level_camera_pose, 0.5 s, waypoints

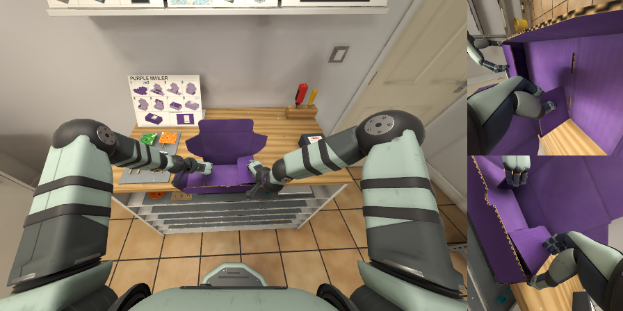R 91 594 385, 7 97 24, -38 -19 91, 62, tips 8 2 104, 19 77 105, 1 77 103, -11 80 102. L -132 628 445, -4 75 66, -97 -18 14, 0, tips 17 -34 104, 17 -43 106, 4 -39 102, -10 -37 100. Base. Head 0 50. Camera 1521, 0 77 64, 100 0 0
R523648346507597524462481591062t500500500i500500500m500500500r500500500 L467657361496575566403482514000t500500500i500500500m500500500r500500500 B500500500 E500500

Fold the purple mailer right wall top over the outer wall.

R523652346509598519462486591035t505521500i498487501m502492502r500493500 L467659361496577564403482515000t501467481i499521489m500503499 E501500
